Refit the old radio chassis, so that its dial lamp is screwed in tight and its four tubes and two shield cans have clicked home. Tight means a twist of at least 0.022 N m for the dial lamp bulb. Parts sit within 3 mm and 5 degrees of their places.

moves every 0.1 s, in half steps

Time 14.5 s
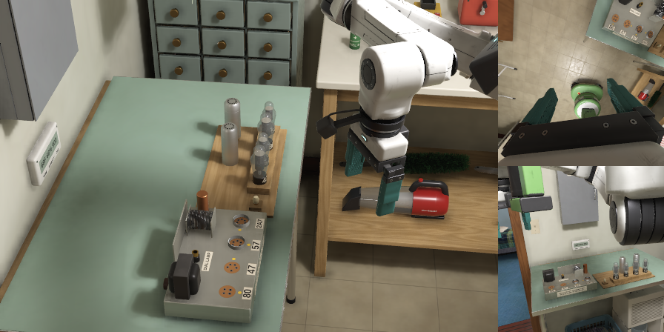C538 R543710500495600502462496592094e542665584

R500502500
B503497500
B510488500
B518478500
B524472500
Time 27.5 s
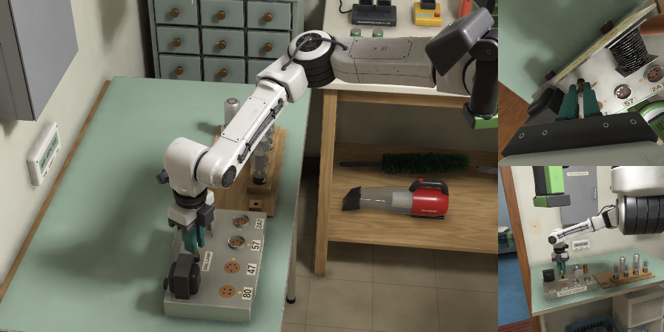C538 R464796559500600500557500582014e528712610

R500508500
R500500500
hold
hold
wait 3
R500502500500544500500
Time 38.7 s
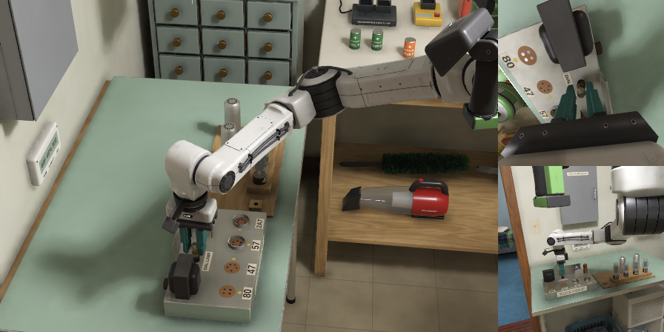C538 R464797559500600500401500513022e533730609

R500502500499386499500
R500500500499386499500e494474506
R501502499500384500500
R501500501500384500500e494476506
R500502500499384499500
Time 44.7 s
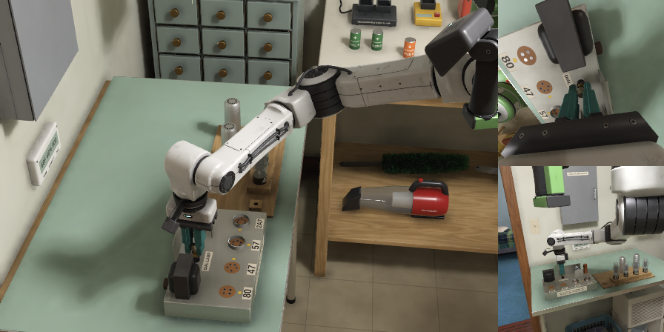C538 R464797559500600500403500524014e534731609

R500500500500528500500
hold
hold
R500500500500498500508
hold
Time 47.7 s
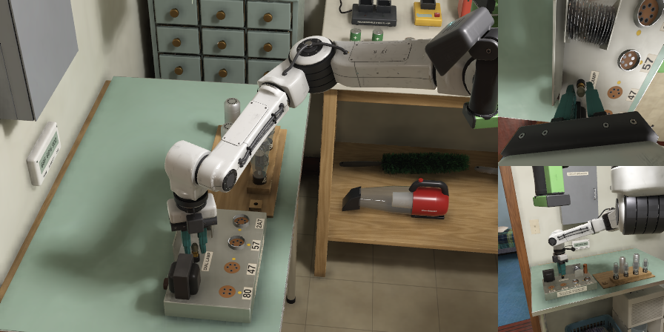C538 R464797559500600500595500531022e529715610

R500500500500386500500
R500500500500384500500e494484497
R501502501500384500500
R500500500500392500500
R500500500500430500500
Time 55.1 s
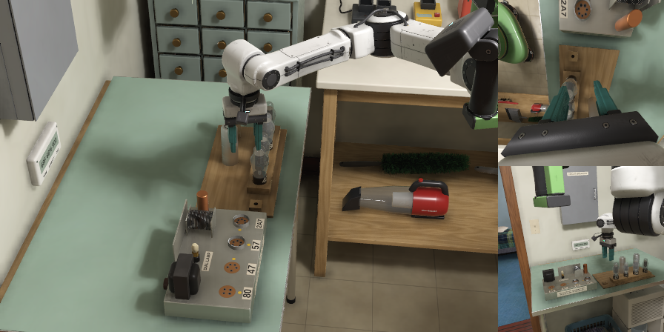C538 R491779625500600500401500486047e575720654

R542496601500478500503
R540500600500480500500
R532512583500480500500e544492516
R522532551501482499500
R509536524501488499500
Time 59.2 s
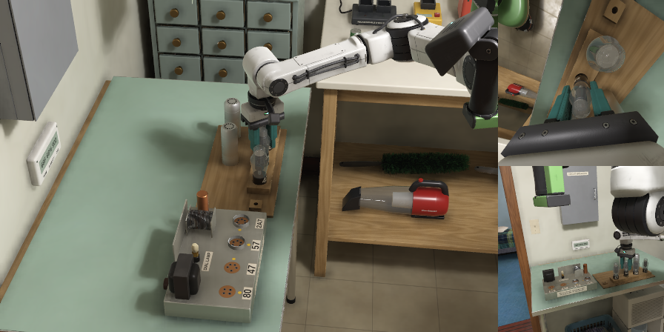C538 R502798650500600500412500453035e587726657

R500456500500462500500
R499456499500460500500e500462511
R500456497500460500500e500462511
R500456500500462500500e501464510
R500456500500462500500
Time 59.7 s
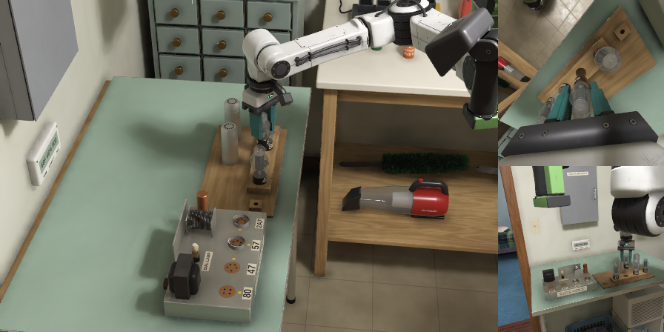C538 R502785650500600500435500424035e587717659

R500456500499462499500
R500458497500462500500
R499462493500462500500
R499466490500462500500
R497470489499462499500e497474503
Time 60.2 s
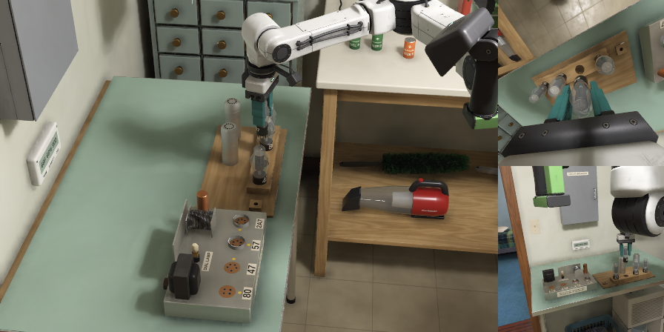C538 R502774649500600500465500406035e587710661

R497472486500460500500e493476501
R498474483500460500500e496478501
R495478480500462500500e494484500
R495482477500462500500e494484500
R493484473499462499500
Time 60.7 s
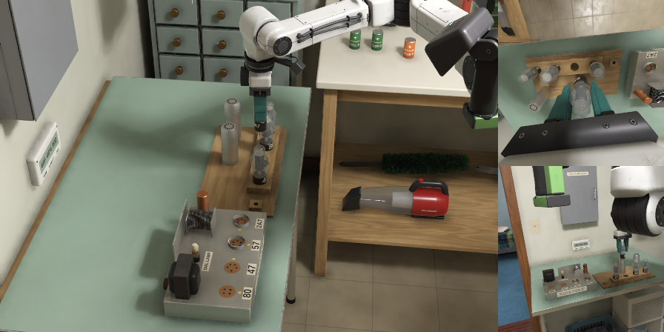C538 R501768644500600501500501400035e585705661

R495488472499462499500
R494490470500462500500
R494494465499462501500
R494498462499462501500
R492502460500462500500e479496492
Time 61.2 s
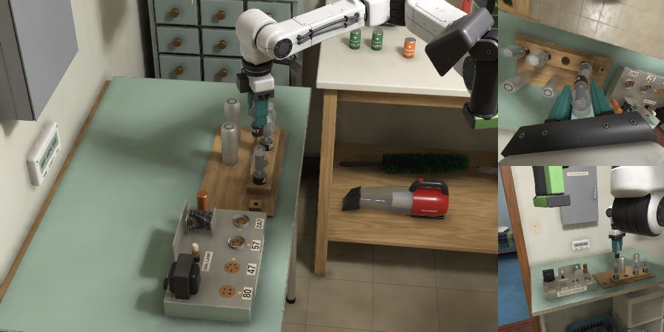C538 R499766635500600500534500406035e582704660

R491502459500460500500e479494492
R491502456500460500500e479494492
R492504455500462500500e478500491
R491504456500462500500e478496491
R491504456500462500500
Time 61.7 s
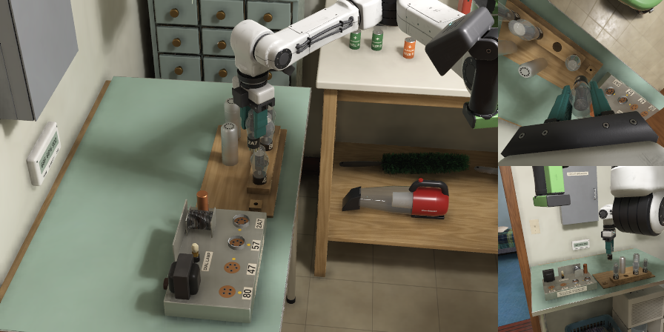C538 R496767624500600500564500423035e576702658

R491504456500462500500
R492504455500462500500
R491506456500462500500
R491504456500462500500
R491504456500462500500
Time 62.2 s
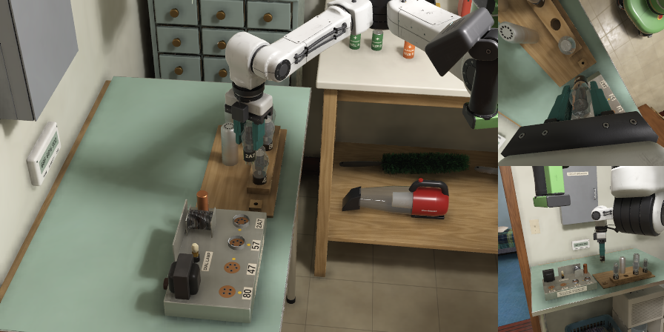C538 R494768612500600500586500450035e569703655

R491504456499460501500
R491504456499460501500
R491504456500462500500e469494482
R492504457500462500500e473494484
R492506460500462500500e472496482
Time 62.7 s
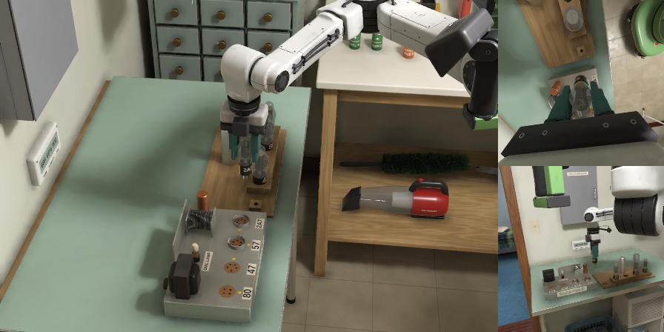C538 R491768601500600500598500483035e562703651

R492510463500462500500
R492516466500462500500
R494516467500462500500
R495520472500462500500
R496522476500462500500
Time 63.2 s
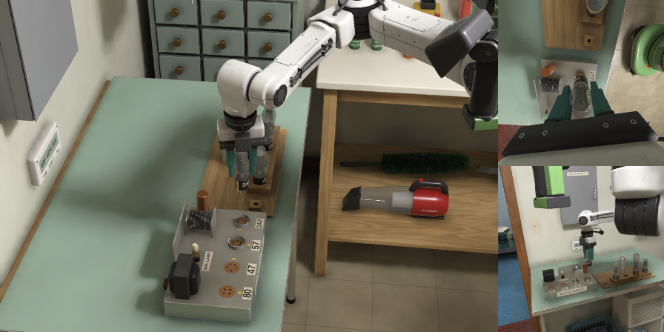C538 R489773593500600500599500517035e557704647

R498526480499462501500
R498530483499460501500e492510491
R497534486500460500500e490510490
R497536489500462500500e490510490
R500540494500462500500
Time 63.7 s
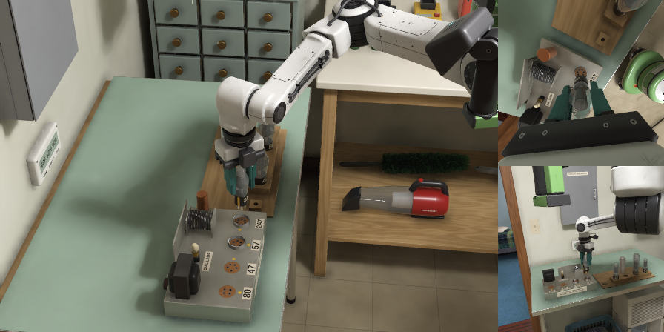C538 R489781589500600500587500550035e554707644

R500540497500464500500
R501536499500470500500
R499526499500478500500
R500514500500488500500
R500506500
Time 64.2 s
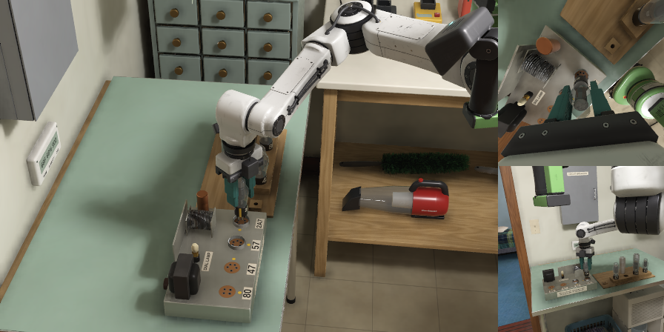C538 R489787589500600500575500567035e553711643

hold
R500500500500500500500
hold
R500502500
R501508501
R500512503
R500514503500502500500
R499512501
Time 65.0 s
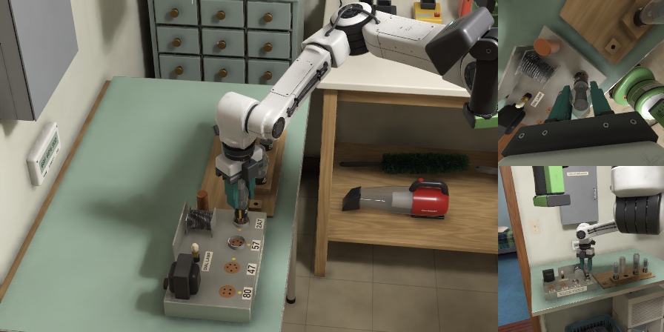C538 R488789589500600500575500566035e553712643

R500512500
R501514499
R501514499
R500514500
R500512500
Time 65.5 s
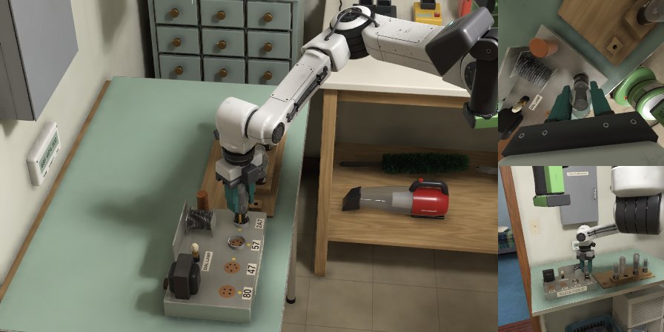C538 R488792589500600500575500566035e553714642

R500512500
R500512500
R500514500
R500514500
R500516500
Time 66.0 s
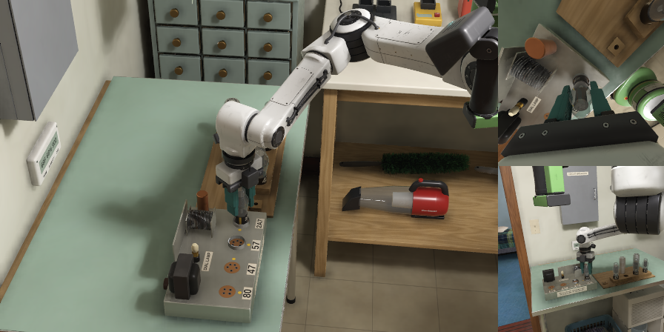C538 R488794589500600500575500566035e553715642

R500520500
R500526500
R500500500
hold
hold
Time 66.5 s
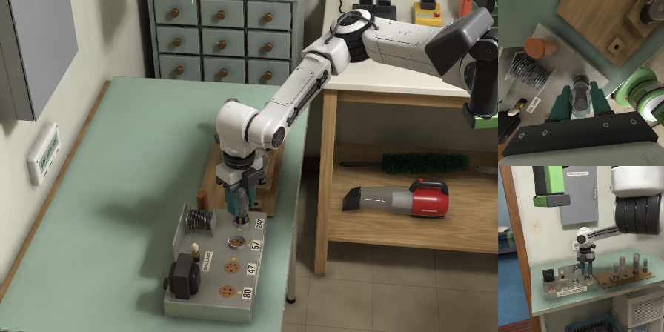C538 R489795589500600500575500566035e553715642

hold
hold
hold
hold
R500498500
hold
hold
hold
R500500500
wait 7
R500502500500500500511
hold
hold
hold
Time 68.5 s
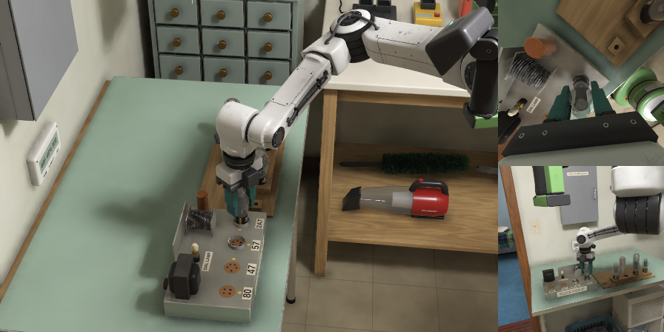C538 R488795589500600500575500566042e553715642

hold
hold
R501494499
R500468500500502500500
R500440506500504500500
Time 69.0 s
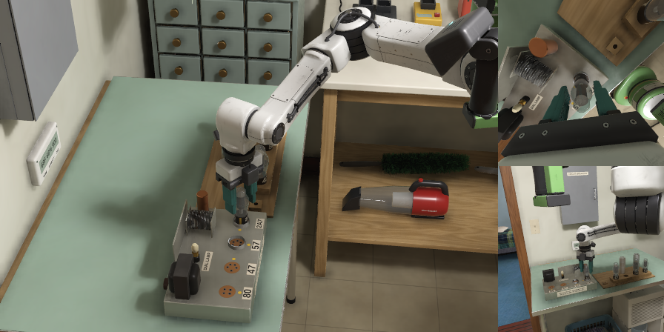C538 R488790589500600500576500565046e553714642

R502418520500506500500
R509416538500506500503
R514442570500506500500e543456539
R519476595500506500505
R522498609500506500500
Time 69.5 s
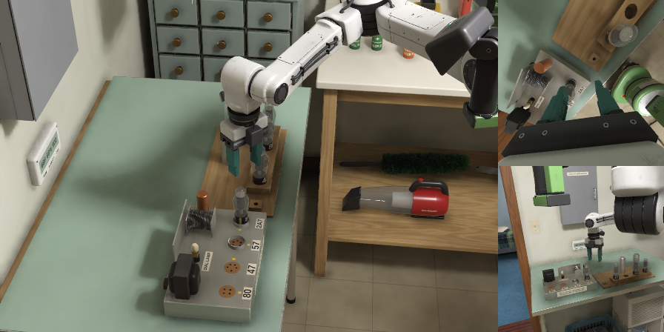C538 R492776605500600500579500561051e562704650

R520506611500506500500
R520510611500506500500e559492532
R522510609501506499503
R522508609501506499500
R522510609500506500500
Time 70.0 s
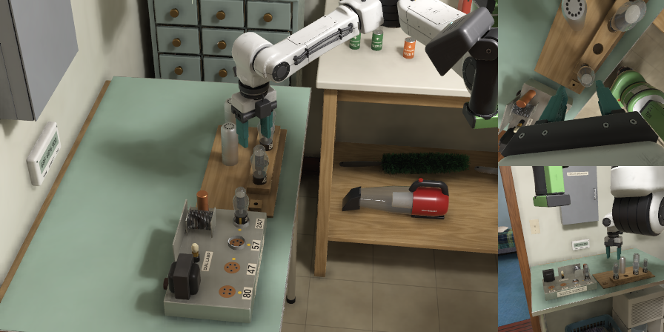C538 R497777631500600500582500557054e577703658

R522510609500506500500
R522510609500506500504e538498514
R520508611500506500500e529496511
R519508606500506500500e527500508
R517508587500506500500e518504505
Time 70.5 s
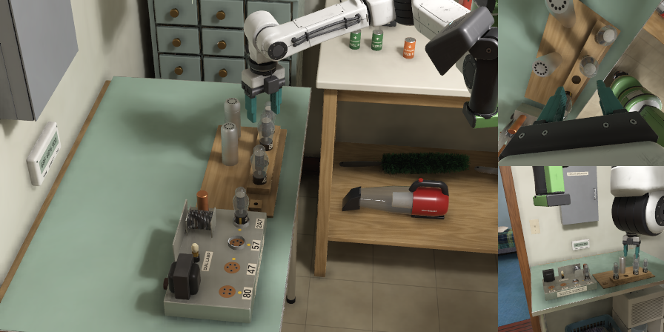C538 R503780662500600499585500552058e587704661

R513506563e511502503
R506504533
R503502511
R500500500
hold
hold
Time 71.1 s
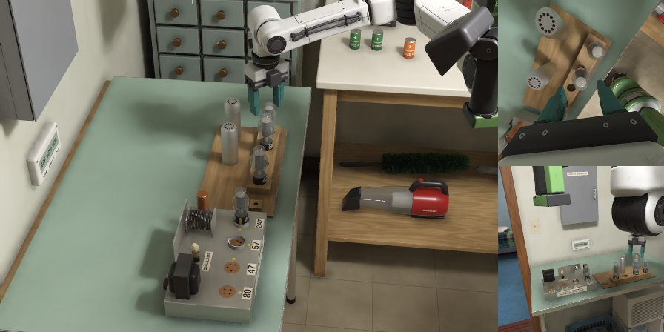C538 R504780668500600499586500552058e588704662

R500516500
R501538499
R500562497
R500576497
R500574500e493540490
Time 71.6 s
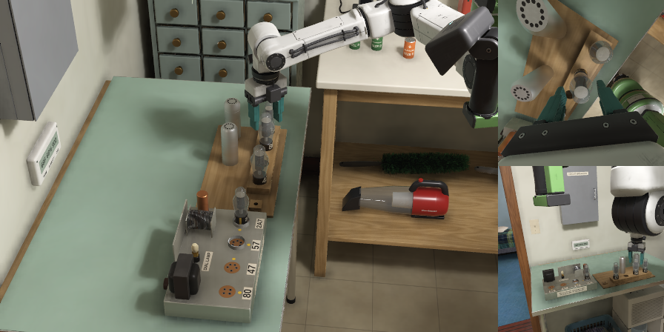C538 R504791668500600499586500552058e587711661

R500560500e495530491
R500538500e497518494
Re499506499
hold
R501500499501502501460
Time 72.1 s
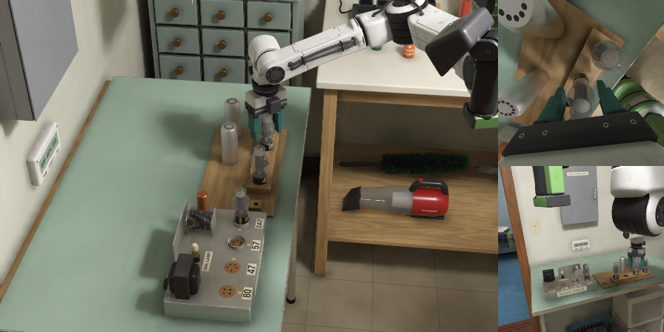C538 R504800668500600500586500552058e586715659

R500500500500502500460
R500502500500500500460
hold
R501502499500500500460
R501500501500500500490
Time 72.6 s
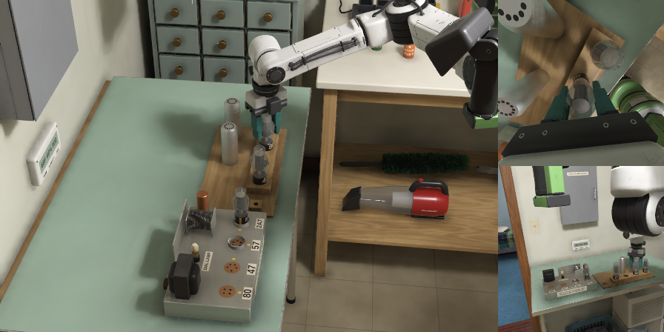C538 R504800668500600500586500551043e586715659

R500500500500500500490
R500500500500500500490
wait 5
R500474500500504500500
R500444500500510500500
R501414501500516500500
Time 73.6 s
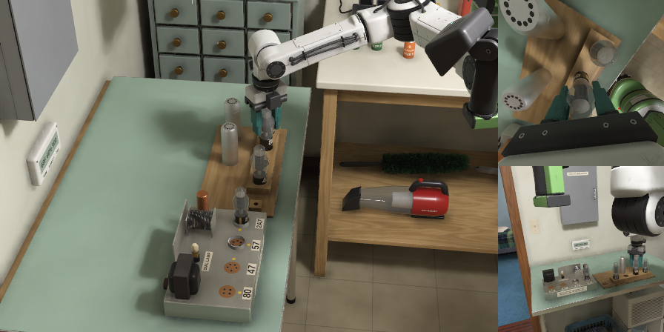C538 R504794668500600500587500548043e587712660

R501402499500518500500e511442512
R499392496500520500500e507432510
R499394487500522500500e504436507
R494404465499524499500e500446503
R490418440499524499500
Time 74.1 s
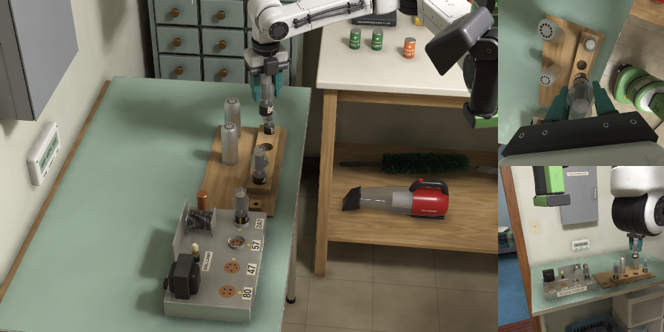C538 R504768665500600500595500531043e589697663

R486448413499524499500
R484474399500522500500
R482494392500522500500e465488489
R482500392500520500500
R484502391500520500500
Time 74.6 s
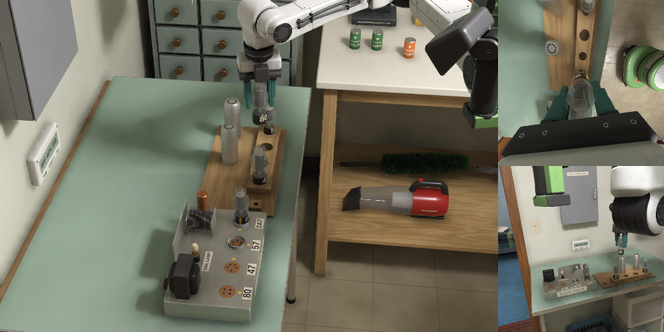C538 R499760640500600500599500512043e583692661

R484504391500520500500
R481502391500520500500e444498476
R481502391499520499500
R484502391499520499500
R484502391499520501500
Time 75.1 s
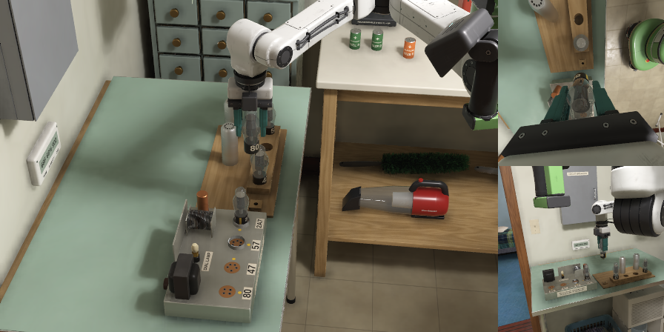C538 R495760611500600500600500494043e568693654

R484502391499518501500e439504465
R482502392500518500500e434498455
R482502392500520500500
R484504391500520500500
R481498391500520500500e433502442
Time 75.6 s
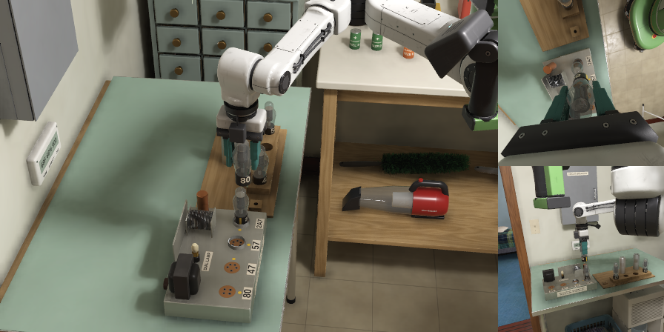C538 R490761583500600500597500476043e551694643

R483502389500520500500e433504434
R481504391499520501500e439502434
R484504391499518501500e441506429
R482502392500520500500e444502424
R484510394500520500500e445506417
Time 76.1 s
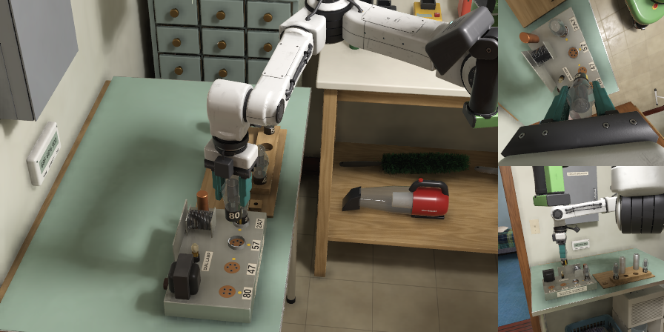C538 R485761555500600500591500460043e535695624

R485530401500522500500
R486554413499524501500
R491582439499526501500
R495594466499524501500
R499586487500518500500e496546479
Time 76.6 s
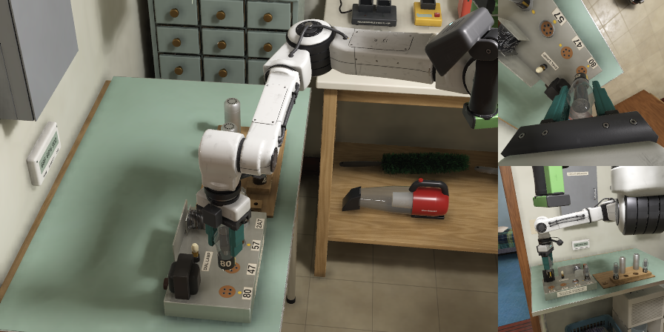C538 R482776536500600500581500441043e526706608

R500566497501512501500
R499536501
R501514501
hold
hold
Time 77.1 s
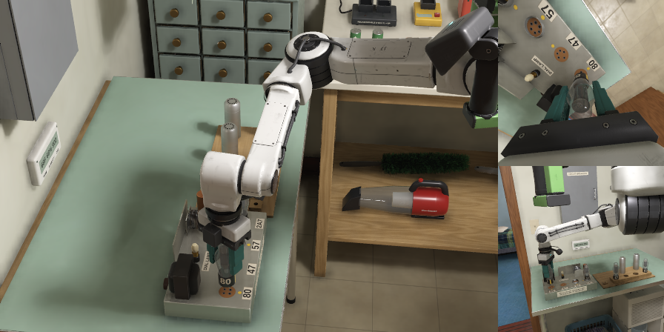C538 R482785535500600500578500437043e527710607

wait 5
R499502501500502500500
R499508501
R500512500
R501514499500502500500
R500512500
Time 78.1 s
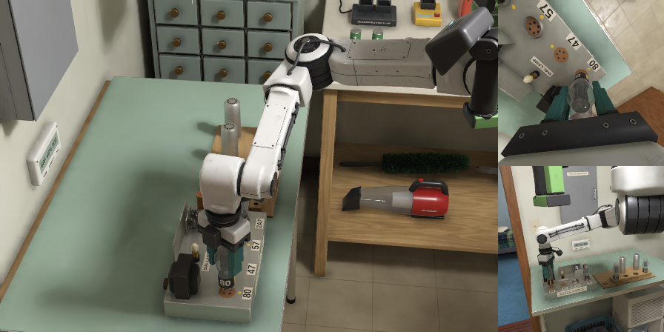C538 R481787535500600500577500436043e527711607

R500512500
R500512500
R503514500
R501514501
R500514500
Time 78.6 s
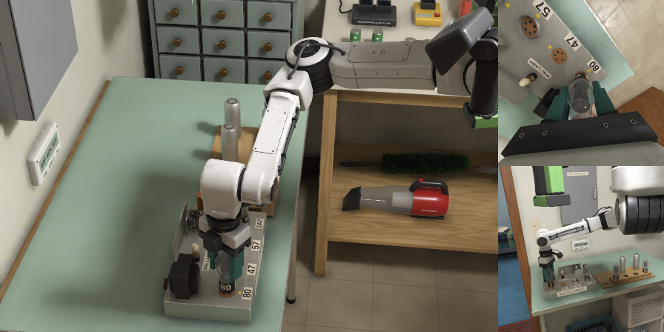C538 R481790535500600500577500436043e527713606

R500512500
R500512500
R500512500
R500514500
R500514500
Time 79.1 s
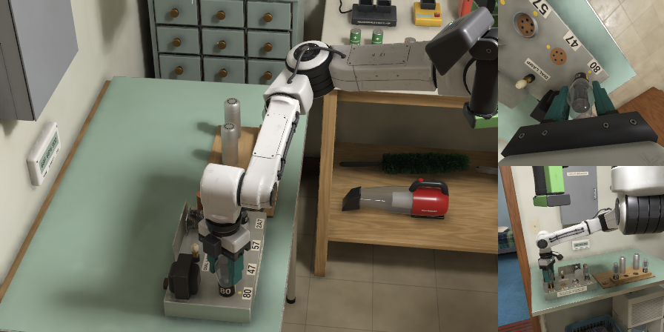C538 R481792535500600500577500436043e527715606

R501518501
R501522501
R501528501
R500500500
hold
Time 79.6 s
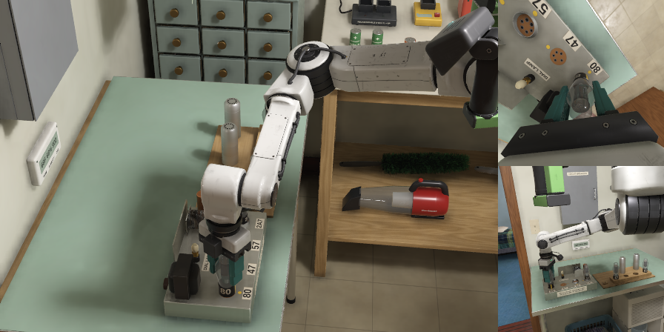C538 R481793535500600500577500436043e527715606

hold
hold
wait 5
R500502500500500500512
hold
hold
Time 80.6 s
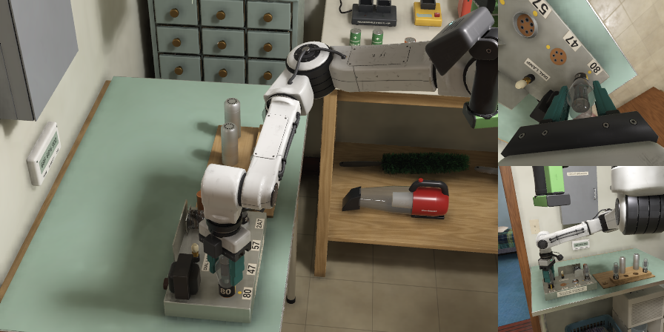C538 R481793535499600500577501436049e527715606

hold
hold
hold
R500486500499498499500
R500458500499492499500
R501430510500484500500
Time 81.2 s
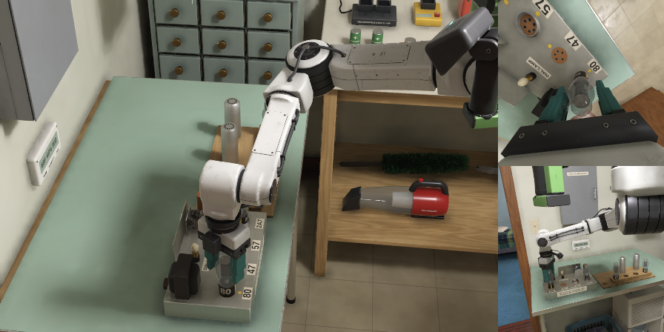C538 R481791535500600500577500437055e527714607

R505412528500476500500e504442533
R510424557500472500500e516444554
R514456587500472500500e532462574
R518486605500474500500e546482586
R517500614500476500500e552492583
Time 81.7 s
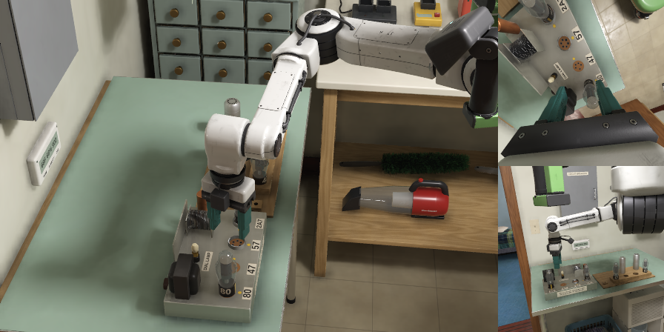C538 R484774552499600500590500457055e533703622

R517506614501476499500e555496578
R517508614501478499500e558490575
R520508614500478500500e564492572
R519506615500478500500e565492568
R517504614500476500497e567492561
